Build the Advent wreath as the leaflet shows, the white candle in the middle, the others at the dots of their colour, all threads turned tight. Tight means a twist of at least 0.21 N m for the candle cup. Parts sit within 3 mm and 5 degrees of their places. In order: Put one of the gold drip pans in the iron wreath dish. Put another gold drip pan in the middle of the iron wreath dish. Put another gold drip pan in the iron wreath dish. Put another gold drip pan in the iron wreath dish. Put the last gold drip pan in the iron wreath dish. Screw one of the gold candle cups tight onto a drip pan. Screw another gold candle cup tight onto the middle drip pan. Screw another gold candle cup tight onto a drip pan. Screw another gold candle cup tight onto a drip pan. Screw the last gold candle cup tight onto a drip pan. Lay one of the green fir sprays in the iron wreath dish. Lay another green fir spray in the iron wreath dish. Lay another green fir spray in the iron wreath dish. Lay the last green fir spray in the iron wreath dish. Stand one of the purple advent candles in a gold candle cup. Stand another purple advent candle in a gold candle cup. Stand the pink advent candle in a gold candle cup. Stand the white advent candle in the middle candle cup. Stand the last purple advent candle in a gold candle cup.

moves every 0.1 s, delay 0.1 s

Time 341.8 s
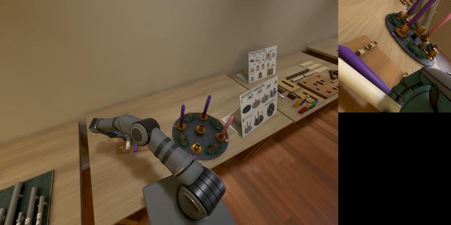C548 R439674354499600506600500508016t513526604i518554605m504554604e480596318 E478548

R576462507535526497500e533436488
R581466508537526495500
R583470508537525492500
R584474509536523490500
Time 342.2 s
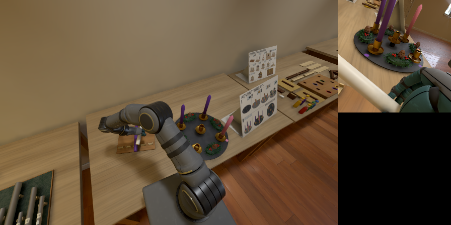C548 R460661357506592539599500483016t513526604i518554605m504555604e491575316 E478548

R585478510535520488500
R586482511535516486500
R587485512533512485500
R587488512532509485500
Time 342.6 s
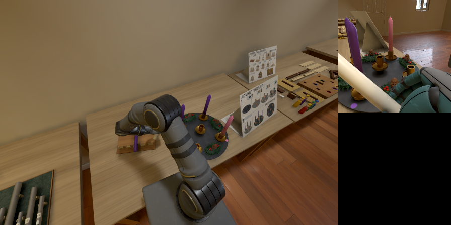C548 R487653361528569567592500462016t513526604i518554605m504555604e496566312 E478548

R588490513530505486500
R588492513529501486500
R589495514527497487500
R588497514526493488500
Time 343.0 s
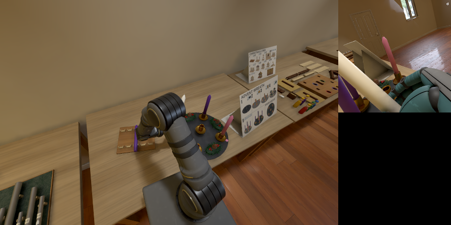C548 R515649366541538583589500455016t513526604i518554605m504555604e499565312 E478548

R584499514523490490500
R576501513519488492500
R561503511514489494500
R546505508510491496500
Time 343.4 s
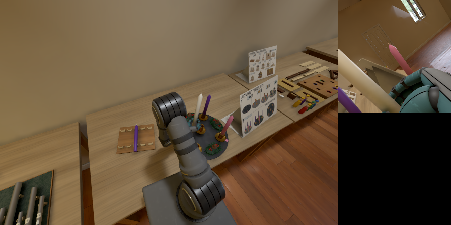C548 R541647371536510593593500463016t513526604i518554605m504555604e500570318 E478548

R528504505506494498500
hold
hold
hold
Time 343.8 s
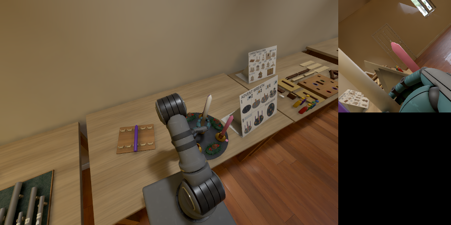C548 R552648373529500596596500471016t513526604i518554605m504555604e502575323 E478548

hold
R500500501
R500502503503500501500
R500504504506500501500t503518494m500495499
R500506504506500501500
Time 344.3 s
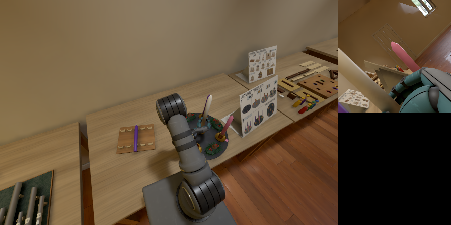C548 R553648373529500596596500471016t513526604i518554605m504555604e502575323 E478548

R500507503
R500507501
R500508500
R500508500
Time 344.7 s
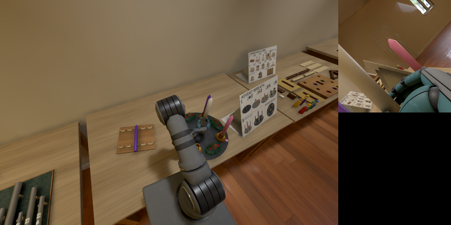C548 R553650374529495596596502471016t513526604i518554605m504555605e501579325 E478548

R500508500
R501508500
R501508500
R500507501
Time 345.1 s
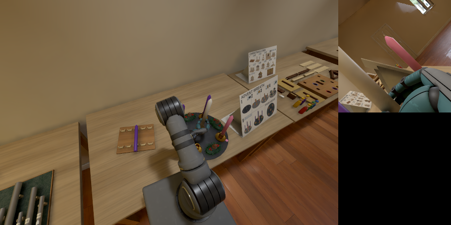C548 R553653374529495596596502471016t513526604i518554605m504555605e501581327 E478548

R500507501
R500507501
R500508500
R500508500
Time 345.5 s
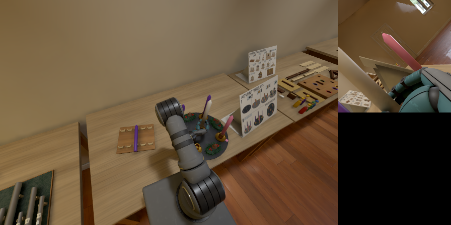C548 R553655374529495596596503471016t513526604i518554605m504555605e501584328 E478548

R500507500
R501505500
hold
hold
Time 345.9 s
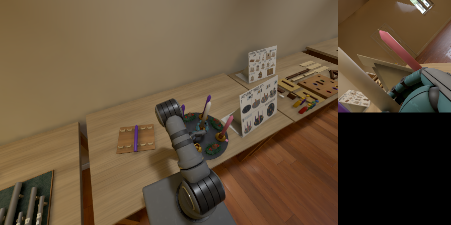C548 R553658374529495596596503471016t513526604i518554605m504555605e500586329 E478548

hold
R500500501t501512496i499492497m500496498
Rt500504499i500498499m500499499
R500499501t500499500i500501500m500501500
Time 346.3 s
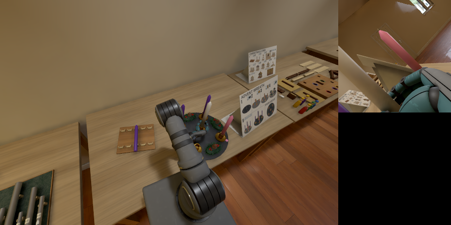C548 R553658374529495596596502471016t514526604i518554605m504555605e500586329 E478548

Rt500499500i500501500m500501500
Rt500498500i500502500m500502500
Rt500498500i500502500m500503500
Rt500493500i500506500m500506500
R500499500t500492500i500507500m500506500
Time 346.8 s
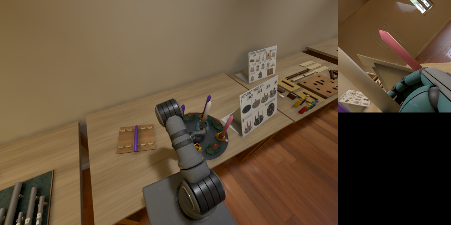C548 R553658374529495596596503471022t514523604i518557605m504557605e500586329 E478548

Rt499493500i499505500
hold
hold
hold
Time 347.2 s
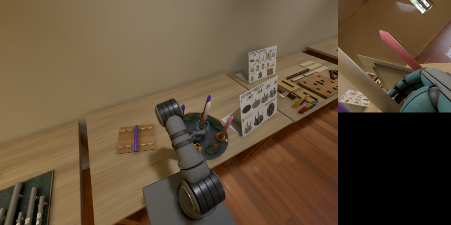C548 R553657374529495596596503471035t513516604i518563605m504563605e500586329 E478548

hold
R498500490
R491501480499501500500
R472501476492504502500
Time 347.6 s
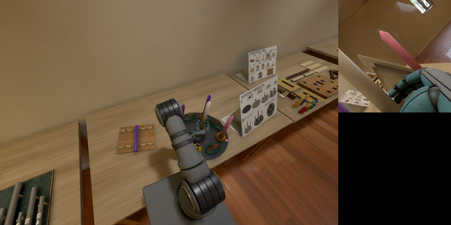C548 R553657373529495596596503471036t513515604i518563605m504563605e500586329 E478548

R452501480485507504500
R434501489476509508500
R423502496470509511500
R417503500466507513500
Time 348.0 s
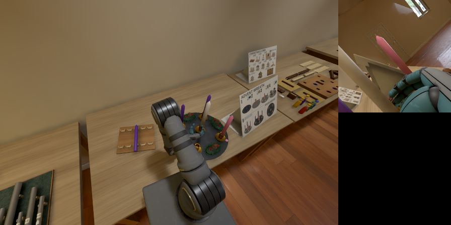C548 R541658367534508594594502465036t513515604i518563605m504563605e497580324 E478548

R415505501464504514500
R414506500463499515500e507483489
R415506498462495516500
R416506496462491516500
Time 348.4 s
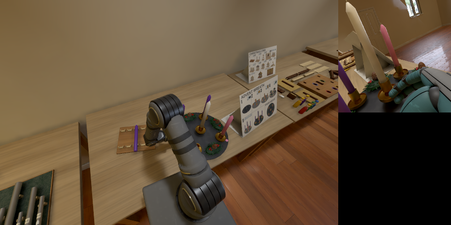C548 R515661366536545581591501459036t513515604i518563605m504563605e498571318 E478548

R417507494461488515500
R417508492461484513500
R418509491461480511500
R419509489461477509500
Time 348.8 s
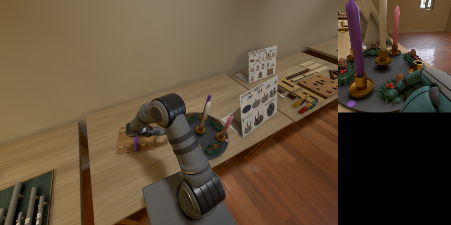C548 R489664364519579558595500469036t513515604i518563605m504563605e499570318 E478548

R420509488462475507500
R426509487465475504500
R434509487469476502500
R448509489476480501500
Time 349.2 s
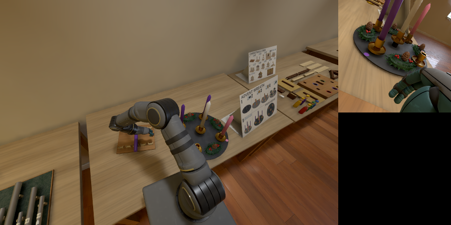C548 R463668359503597524600499493036t513515604i518563605m504563605e494578321 E478548

R462509491483485500500
R477506495490491500500
hold
hold
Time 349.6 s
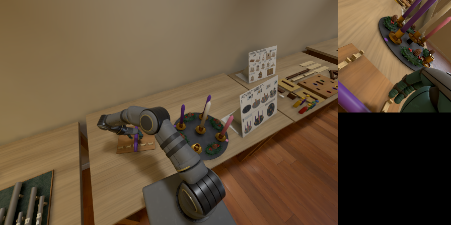C548 R449671355500600502599499512036t513515604i518563605m504563605e487588322 E478548

hold
hold
R500507501
R500515501
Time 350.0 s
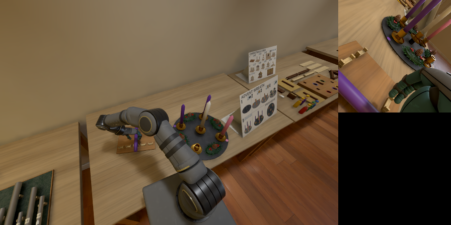C548 R447671355500600500599500513036t513515604i518563605m504563605e487589322 E478548

R500523501
R500525501t500503500i500499500m500498500
R500524501t500508500i500493500m500492500
R501521501t500512500i500489500m500488500
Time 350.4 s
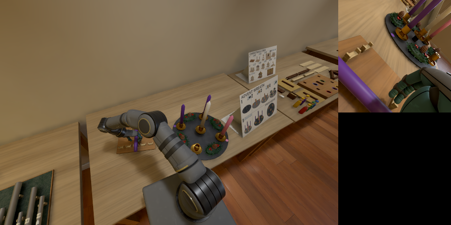C548 R447678355500600500599500513034t513516604i518563605m504562605e485593322 E478548

R501514500i500490500
Rt500503500i500499500m500500499
Rt501510497i500497499m500498499
Rt502518494i500492497m500496498
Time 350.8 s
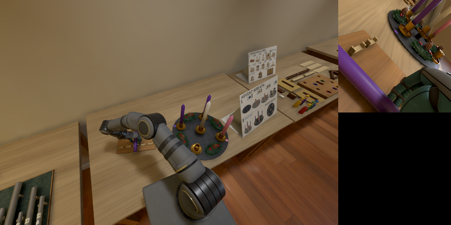C548 R447682355500600500599500513020t513523605i518555605m504555605e484596323 E478548

Rt502518494i500490497m500494498
Rt502517494i499488496m500492497
hold
hold
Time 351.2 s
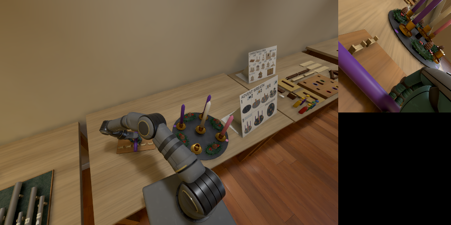C548 R447683355500600500599500513016t513526604i518555605m504555605e484597323 E478548

R501487501
R504473500501501500500
R520460499508508501500
R540454496517517501500
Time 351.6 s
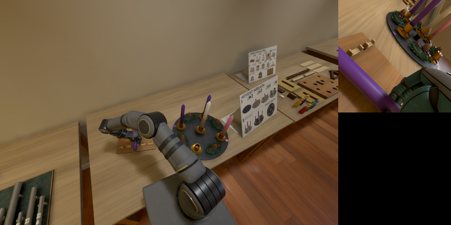C548 R448678355500600501599500513016t513526604i517554605m504554605e485595322 E478548

R561455494526525500500
R575459491532529498500
R583466489536530495500
R586472487538529491500
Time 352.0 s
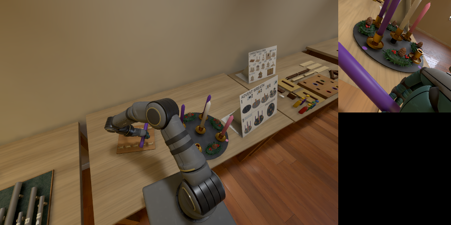C548 R465665354503596528599500488016t513526604i517554605m504554605e495576320 E478548

R587478486539527488500
R587482486540525485500
R587486485540522483500
R587489484539519480500
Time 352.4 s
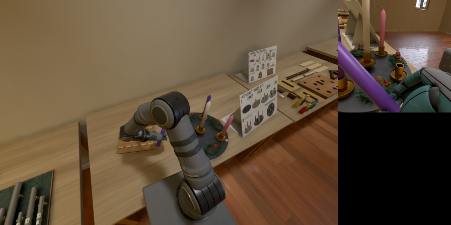C548 R493657351526575561592500460016t513526604i517554605m504554605e501564312 E478548

R587492483539516478500t500517494
R586495483538514477500
R582497483536511477500
R575500484532508478500
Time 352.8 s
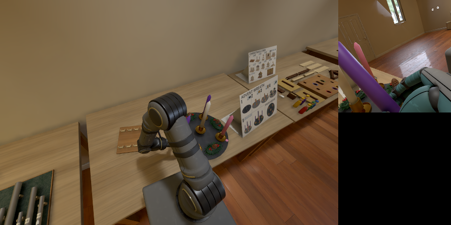C548 R521654346552536577583500444016t513526604i517554605m504554605e499565312 E478548

R560502486525505481500
R545504489518503486500
R527504494511502491500
R514503497
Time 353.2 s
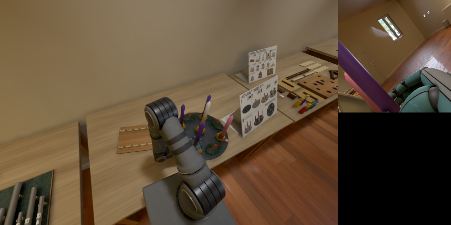C548 R539653342560504580580500440016t512526604i517554605m504554605e494575319 E478548

hold
R502500500
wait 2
R501501501
R501503502499500499500
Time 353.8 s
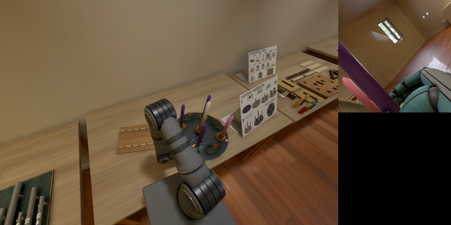C548 R542654341561500579579500439016t512526604i517554605m504554605e493579321 E478548

R501505502498500499500
R500506502
R500507502
R500508501
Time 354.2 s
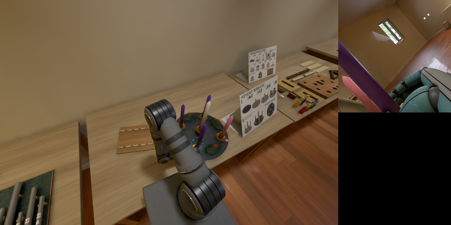C548 R542655341561500579579498439016t512526604i517554605m504554605e493580321 E478548

R501508500
R501508500
R500507500
R500508501
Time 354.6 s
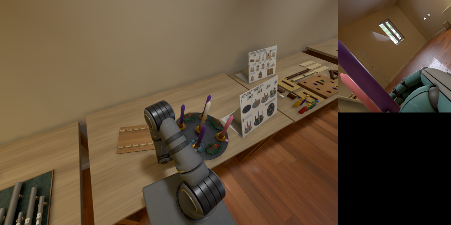C548 R542657342561500579579498439016t512526604i517554605m504554605e492583323 E478548

R500507501
R501508500
R501508500
R501508500
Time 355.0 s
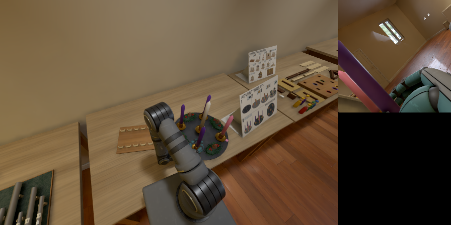C548 R542660342561501579579498439016t512526604i517554605m504554605e491585323 E478548

R500507501
R500507500
R500506500
hold
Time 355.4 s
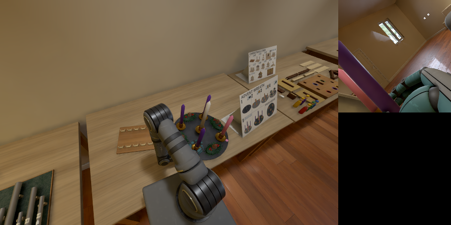C548 R542662342561500579579498439016t512526604i517554605m504554605e491588324 E478548

hold
R501501501
hold
hold
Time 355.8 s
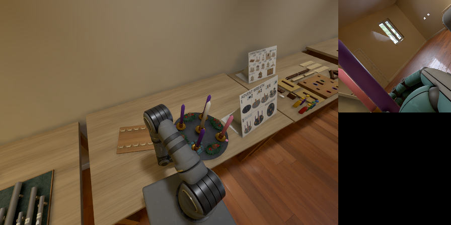C548 R542663342561500579579498439016t513526604i517554605m504554605e490589325 E478548

Rt499511497i500492498m500496499
R500500501t500503500i500498500m500499500
R500499501t500499500i500501500m500501500
Rt500499500i500502500m500502500
Rt500499500i500502500m500502500
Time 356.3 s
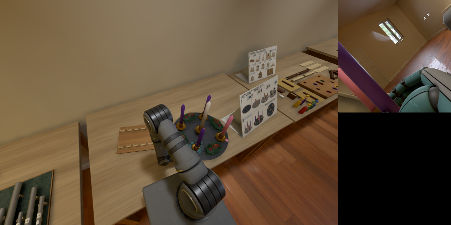C548 R542663342561500579579498439019t513524604i517555605m504555605e491589324 E478548

R501499500t500498500i500502500m500503500
Rt500492500i500507500m500506500
Rm500506500
Ri500505500m500505500
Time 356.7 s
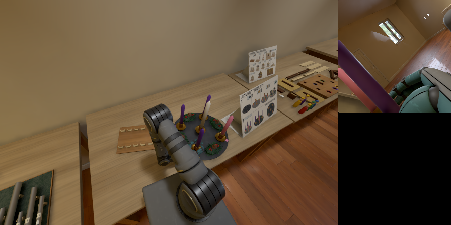C548 R542663342561501579579498439028t513520604i517560605m504560605e491588324 E478548

hold
hold
hold
hold
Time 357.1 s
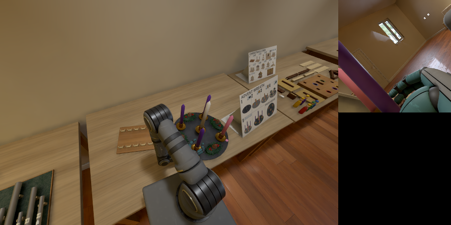C548 R542663342561501579579498439035t513516604i517563605m504563605e491588324 E478548

hold
R494499493
R487498486500499500500t500497500i500503500m500503500
R475491486500497500500t500492500i500507500m500507500e493492491
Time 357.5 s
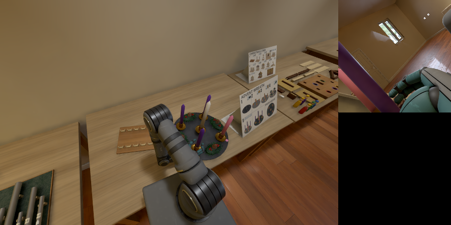C548 R541663341561501579579498439035t513516604i517563605m504564605e490588324 E478548

R464483491501495500500t500493500e493484487
R452474499501491501500
R446470503501488501500
R446470501501487501500
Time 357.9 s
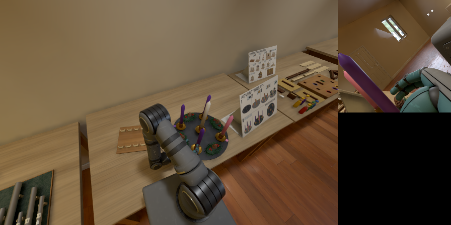C548 R529658338556501583583499444049t513509604i517570605m504570605e488584320 E478548

R452473497501489500500
R462479495501491500500
R472485495500494500500
R483491497
